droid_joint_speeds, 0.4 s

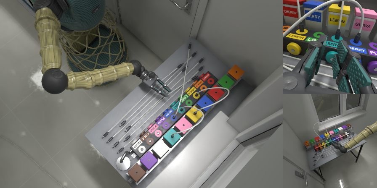R joints 111 35 47 118 4 64 132, 847 -96 113, 96 11 -27, 6 -98 -17, 22. Torso joints 563. Base. Camera 1115 -549 1630, -23 22 -95, 74 67 -2

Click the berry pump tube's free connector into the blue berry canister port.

[0.30, -0.30, 0.07, -0.10, 1.33, -0.73, -0.28, 0.80, 0.001, 0.000, 0.000, 0.000]
